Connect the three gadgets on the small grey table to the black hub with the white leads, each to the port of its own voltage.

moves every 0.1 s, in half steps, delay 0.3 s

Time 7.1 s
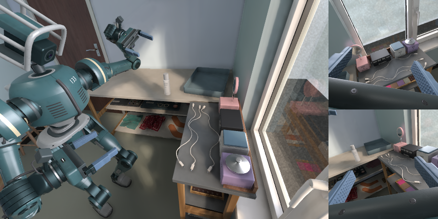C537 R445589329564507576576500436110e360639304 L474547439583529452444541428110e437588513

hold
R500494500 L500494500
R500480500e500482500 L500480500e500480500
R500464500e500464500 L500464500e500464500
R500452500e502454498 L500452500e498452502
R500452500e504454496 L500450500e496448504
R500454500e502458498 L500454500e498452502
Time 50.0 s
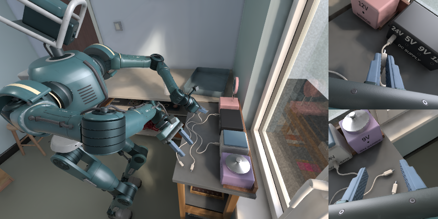C537 R512628347561567458443500418059e462556305 L547641417575565511515500401011e480580478

L517524477498532500500
L517526485498528500500
L514520490500522500500
L507512493500514500500
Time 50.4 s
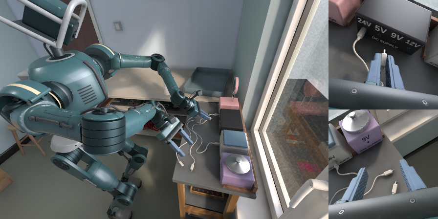C537 R512628347561567458443500418059e462556305 L550644407575565491488500401011e481580477

L505506497500508500500
hold
L500502500
hold
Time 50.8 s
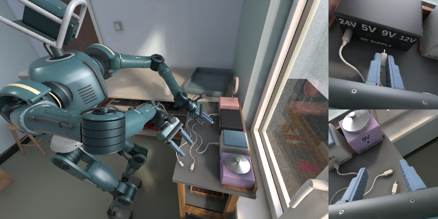C537 R512628347561567458443500418059e462556305 L552648405573565480474500403011e481581477

hold
L504500499
L511500496
L517498495
L519498495
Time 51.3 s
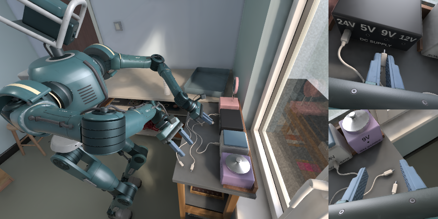C537 R512628347561567458443500418059e462556305 L552648405573565480474500404011e481581477

L519498495
L517500495
L515500497
L511500498
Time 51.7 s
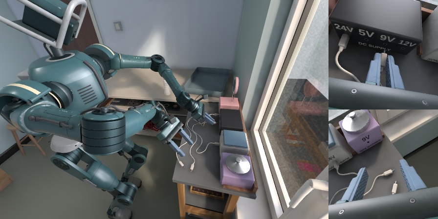C537 R512628347561567458443500418059e462556305 L555648404573566480474500404011e481581475

L513498496
L517496495
L523494496
L525492495
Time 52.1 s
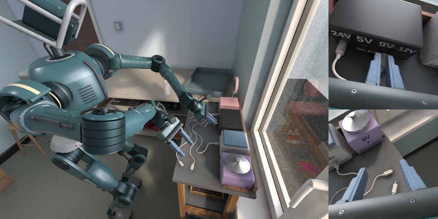C537 R512628347561567458443500418059e462556305 L558648403573566480474500404011e482581473

L527492495e507496483
L529492495e505496487
Le504498491
hold
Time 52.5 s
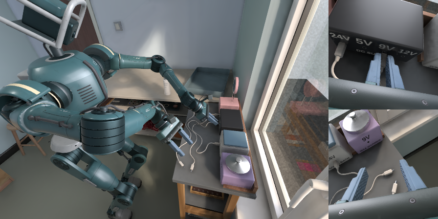C537 R512628347561567458443500418059e462556305 L560648403571567480474500404011e483580471

hold
hold
L517494497
L513496498
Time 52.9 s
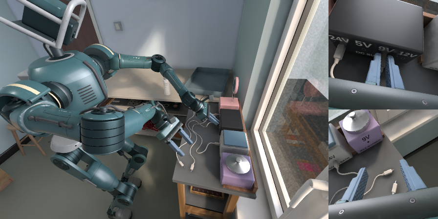C537 R512628347561567458443500418059e462556305 L560648403571568480473500404011e483579470

L506496499
L500498500
hold
hold
R496508501500504500500 L500498500498500498514
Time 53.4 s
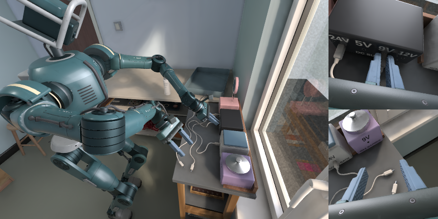C537 R512628347561567458443500418059e462556305 L560648403572567480474500404011e483580471

R491518502500508498500
R482532507496514497500 L500498500500500500500
R474542507495520495500
R472548511495522495500 L498496500
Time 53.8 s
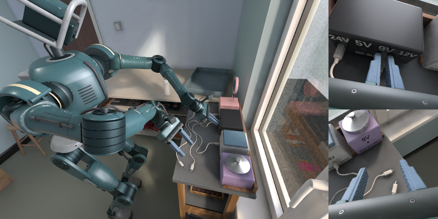C537 R512629347561567457442500418059e463557305 L560648403573565480474500404012e483581471

R472548511495520495500 L495490503
R478536508496516497500 L492478509500498500500
R487522506498510498500 L488472518500494500535
R493510503 L483468537500488500500
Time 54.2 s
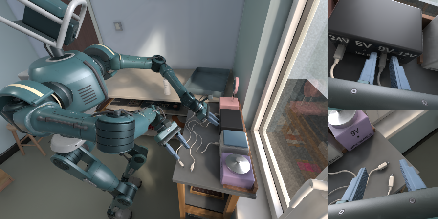C537 R506639349556563446431500428059e466567314 L560647403573565480474500404025e483580472

L478466561500480500500e485476548
L474468585500472502500e480478555
L471474600500466502500e475482556
L470476606500464502500
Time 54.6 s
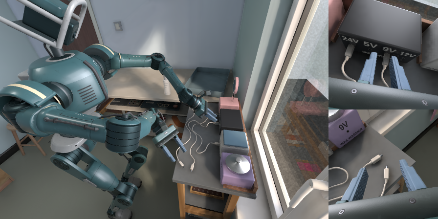C537 R503643350553562442426500432059e466570316 L557641409574565485480500402025e481576480

L469474610500462500500
L469474612502462500500
L470476608502464502500
L472478596500466502500e468482543
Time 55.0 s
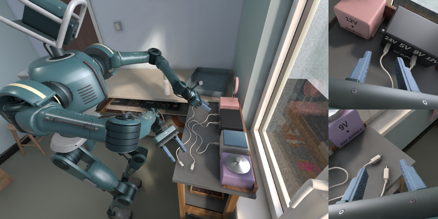C537 R503643350553562442426500432059e466570316 L551635430575566503505499400053e474573493

L474482583500470502500e473482534
L481488559502480500500
L489492537502486500500
L495496517
